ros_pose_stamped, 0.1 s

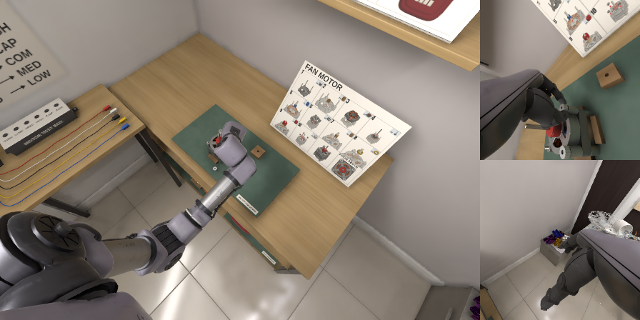R 403 -363 247, 31 13 -94, 39 -92 0, 96, tips 15 -12 123, 26 105 124, 5 106 125, -16 106 122, -40 102 103. L 515 373 105, -1 38 -93, -94 -33 -12, 2, tips 15 -34 124, 22 -59 125, 5 -44 66, -12 -41 58, -27 -38 53. Base. Head 43 63. Camera 206 43 833, 33 31 -89, 68 -73 0
right_pose: {position: {x: 0.4026, y: -0.3626, z: 0.2466}, orientation: {x: -0.966, y: -0.193, z: -0.168, w: 0.036}}
right_gripper: {position: 0.0960}
right_thumb: {thumb_x: 0.0150, thumb_y: -0.0120, thumb_z: 0.1231}
right_index: {index_x: 0.0259, index_y: 0.1054, index_z: 0.1244}
right_middle: {middle_x: 0.0050, middle_y: 0.1062, middle_z: 0.1253}
right_ring: {ring_x: -0.0161, ring_y: 0.1062, ring_z: 0.1217}
right_little: {little_x: -0.0397, little_y: 0.1020, little_z: 0.1032}
left_pose: {position: {x: 0.5152, y: 0.3734, z: 0.1049}, orientation: {x: -0.808, y: 0.557, z: 0.113, w: 0.155}}
left_gripper: {position: 0.0024}
left_thumb: {thumb_x: 0.0152, thumb_y: -0.0342, thumb_z: 0.1239}
left_index: {index_x: 0.0215, index_y: -0.0592, index_z: 0.1254}
left_middle: {middle_x: 0.0050, middle_y: -0.0439, middle_z: 0.0659}
left_ring: {ring_x: -0.0115, ring_y: -0.0406, ring_z: 0.0585}
left_little: {little_x: -0.0273, little_y: -0.0384, little_z: 0.0534}
base: {forward: 0.0000, left: 0.0000, turn_left: 0.000}
head: {pan: 0.754, tilt: 1.101}

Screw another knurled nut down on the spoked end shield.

right_pose: {position: {x: 0.4026, y: -0.3621, z: 0.2465}, orientation: {x: -0.966, y: -0.193, z: -0.168, w: 0.035}}
left_pose: {position: {x: 0.5152, y: 0.3742, z: 0.1049}, orientation: {x: -0.659, y: 0.727, z: 0.071, w: 0.176}}
left_gripper: {position: 0.0000}
left_thumb: {thumb_x: 0.0162, thumb_y: -0.0452, thumb_z: 0.1209}
left_index: {index_x: 0.0205, index_y: -0.0472, index_z: 0.1214}
left_middle: {middle_x: 0.0050, middle_y: -0.0439, middle_z: 0.0639}
left_ring: {ring_x: -0.0115, ring_y: -0.0414, ring_z: 0.0571}
left_little: {little_x: -0.0272, little_y: -0.0388, little_z: 0.0521}
